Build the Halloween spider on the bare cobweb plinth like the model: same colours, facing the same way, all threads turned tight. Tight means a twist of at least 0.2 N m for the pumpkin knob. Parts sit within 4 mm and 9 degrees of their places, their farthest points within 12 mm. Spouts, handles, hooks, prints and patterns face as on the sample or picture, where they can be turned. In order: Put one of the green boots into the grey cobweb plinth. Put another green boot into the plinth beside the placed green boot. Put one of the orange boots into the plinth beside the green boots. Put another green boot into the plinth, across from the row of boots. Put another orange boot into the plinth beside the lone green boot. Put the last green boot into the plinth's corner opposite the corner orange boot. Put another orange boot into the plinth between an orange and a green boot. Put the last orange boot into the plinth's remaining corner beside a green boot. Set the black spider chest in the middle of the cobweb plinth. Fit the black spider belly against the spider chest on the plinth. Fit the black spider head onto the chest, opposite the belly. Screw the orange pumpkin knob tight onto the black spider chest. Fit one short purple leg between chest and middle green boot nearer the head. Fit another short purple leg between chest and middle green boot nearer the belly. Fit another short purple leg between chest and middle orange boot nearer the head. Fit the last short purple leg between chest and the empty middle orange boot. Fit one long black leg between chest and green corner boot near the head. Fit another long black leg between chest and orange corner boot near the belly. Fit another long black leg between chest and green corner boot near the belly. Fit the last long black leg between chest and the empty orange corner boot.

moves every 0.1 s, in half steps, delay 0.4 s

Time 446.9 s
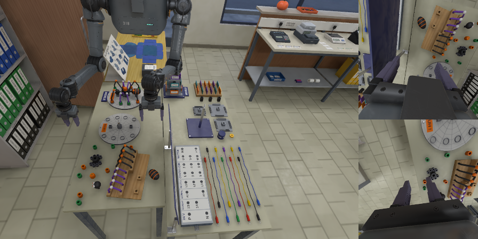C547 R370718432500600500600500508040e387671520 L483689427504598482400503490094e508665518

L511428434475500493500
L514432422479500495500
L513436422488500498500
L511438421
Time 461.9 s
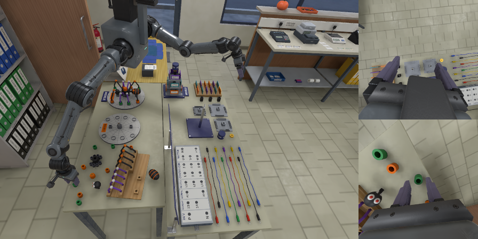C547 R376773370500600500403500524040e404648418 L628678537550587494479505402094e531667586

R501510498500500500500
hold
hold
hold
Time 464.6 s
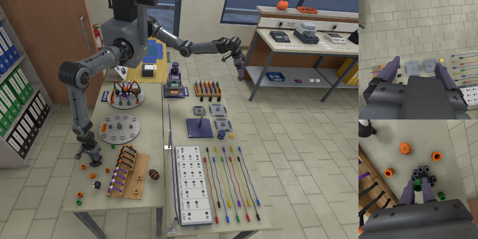C547 R398767410500600500403500524023e405623420 L628678537550587494479505402094e531667586

R556504600
R553512597
R550520587
R539528571
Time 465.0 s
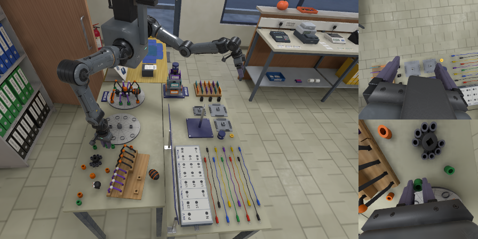C547 R411766433500600500403500524023e404621421 L628678537550587494479505402094e531668586

R527532550
R514530526
R507524511
R501512503
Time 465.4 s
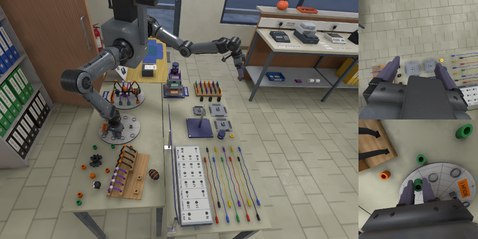C547 R423769453500600500403500524023e405630419 L628678537550587494479505402094e531668586

hold
hold
hold
R503504499
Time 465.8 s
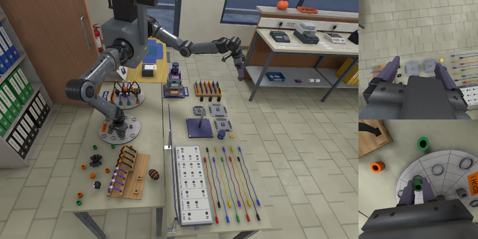C547 R425775459500600500403500524023e407641418 L628678537550587494479505402094e531668586

R503508497
R503510499
R502510501
R500508500
R501508498
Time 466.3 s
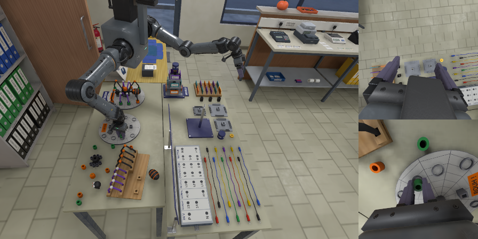C547 R425775459500600500403500524023e407642418 L628678537550587494479505402094e531668586

hold
R500502500
hold
hold
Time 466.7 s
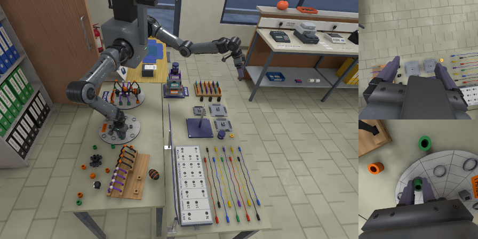C547 R426778459500600500403500524023e407644417 L628678537550587494479505402094e531668586

R500502500500500500515
hold
hold
hold
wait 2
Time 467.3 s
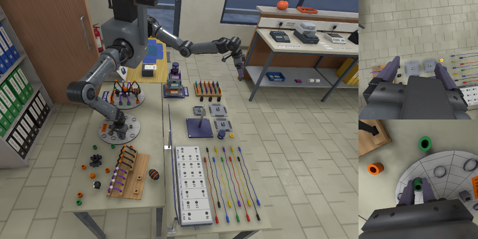C547 R426778458500600500403500524023e407644417 L628678537550587494479505402094e531668586

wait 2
R500486500
R499474497
R498466489
R493462478497498501500
R483464452495498502500
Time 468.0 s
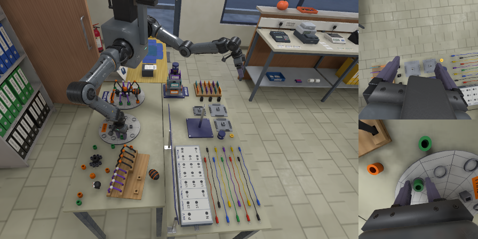C547 R426778458500600500403500524038e407645417 L628678537550587494479505402094e531668586

R475472426493498502500
R469478402491496501500
R463480389490494503500e488448515
R461484382489494502500
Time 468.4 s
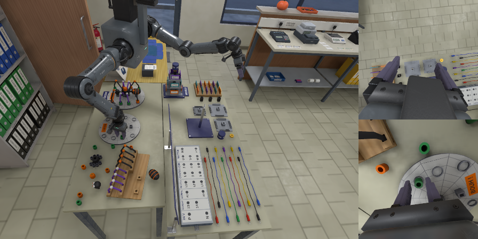C547 R425771456500600499403500524038e406636418 L628678537550587494479505402094e531668586

R464486379489496502500
R461490380489496502500
R462492379489494502500
R461494380489494502500
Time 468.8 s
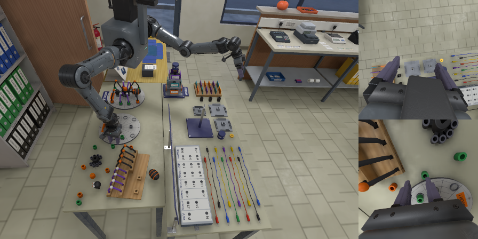C547 R418765435498600493402499521038e404623421 L628678537550587494479505402094e531668586

R461496380487494502500
R461498380487494502500
R461502380489496502500
R463504381489496500500
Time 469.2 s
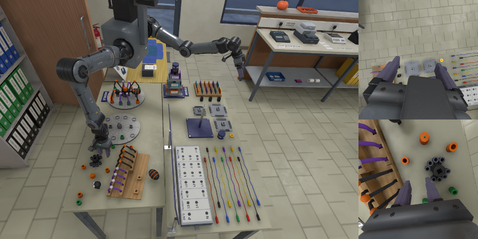C547 R410763408497599484401500517038e404619422 L628678537550587494479505402094e532668586

R463508383487494500500
R463516387487494502500
R467522395489496502500
R474530417491496501500
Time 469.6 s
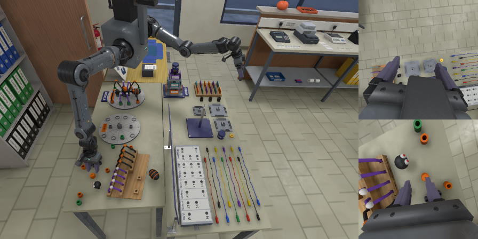C547 R401763381496597475401499513038e405623421 L628678537550587494479505402094e532668586

R482536443491498501500
R490532469494498500500
R496524488
R499514497
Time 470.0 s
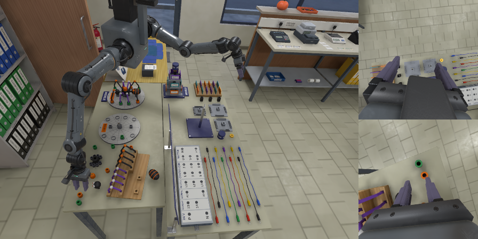C547 R393766356497594467400500509038e405636418 L628678537550587494479505402094e531668586

hold
hold
hold
R501506496
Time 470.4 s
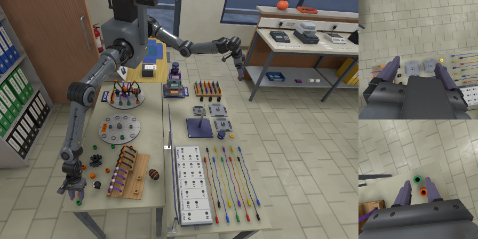C547 R390772348497593464400500507038e406647418 L628678537550587494479505402094e532668586

R502514494
R503522492
R500526489
R500524489
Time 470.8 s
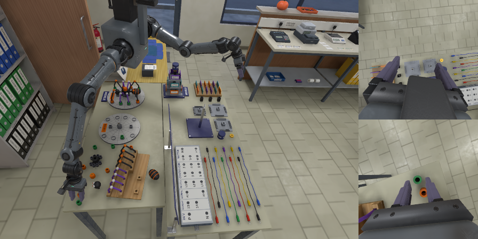C547 R390773347497593463400500507038e406648418 L628678537550587494479505402094e532668586

R500516494
R499508496
hold
R500500500
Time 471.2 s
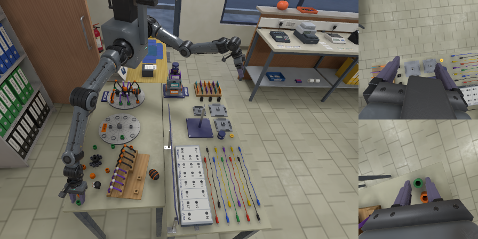C547 R390778345497593463400500507038e407654418 L628678537550587494479505402094e532668586

hold
R500500500498500499462
hold
hold
R500498500
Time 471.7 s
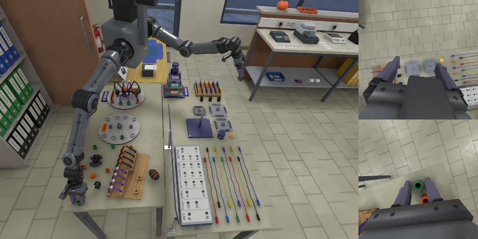C547 R390780345497593463400500507038e407657419 L628678537550587494479505402094e532668586

hold
hold
hold
hold
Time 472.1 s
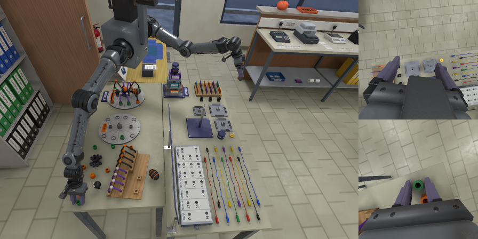C547 R390780345498593463400500507029e407657419 L628678537550587494479505402094e532668586

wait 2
R500490500
R501476504
R504462518
R506456536
R512460563502500501500
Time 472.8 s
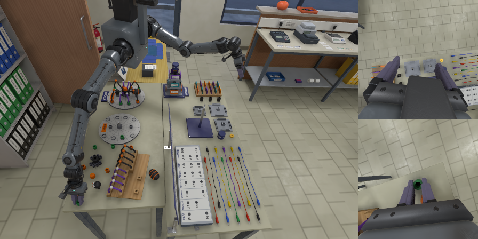C547 R390780345498593463400500507022e407657419 L628678537550587494479505402094e532668586

R516466588
R521476605
R520484613e492440510
R521490615e488456511
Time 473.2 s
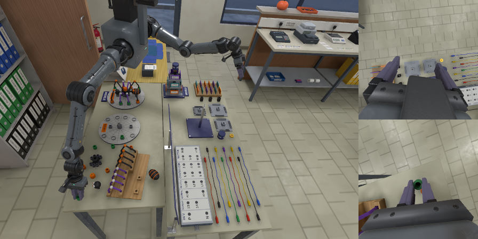C547 R391771351497593462400500507022e406646418 L628678537550587494479505402094e532668586

R521494615
R520498617
R518500617
R521504615
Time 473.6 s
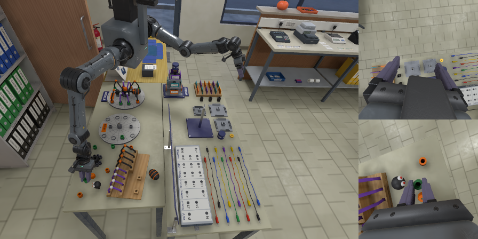C547 R396766374497593463400500507022e405629419 L628678537550587494479505402094e531668586

R522506614
R521508615
R518508617
R519510615
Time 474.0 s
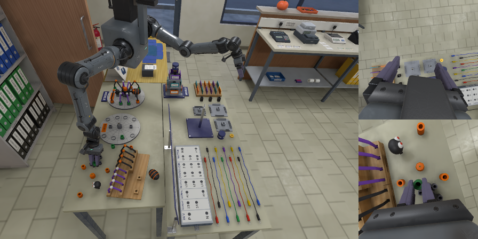C547 R400765401497593463400500507022e404624421 L628678537550587494479505402094e531668586

R522514614
R519516608
R517518601
R514520581
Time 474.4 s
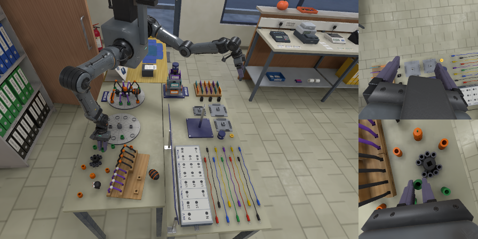C547 R405767426497593463400500507022e404628419 L628678537550587494479505402094e531668586

R510520561
R508518539
R504516518
R502510505
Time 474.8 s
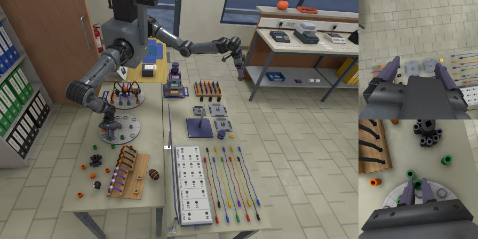C547 R409770450497593463400500507022e405646418 L628678537550587494479505402094e531668586

hold
hold
R500506500
R501514498
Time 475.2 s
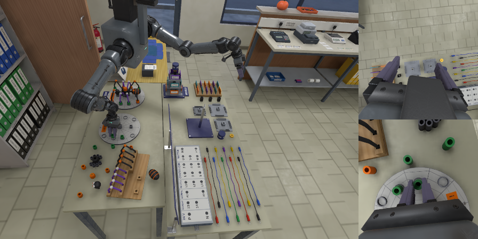C547 R410774457497593463400500507022e405660420 L628678537550587494479505402094e531668586

R500516500
R500512500
R500506500
hold
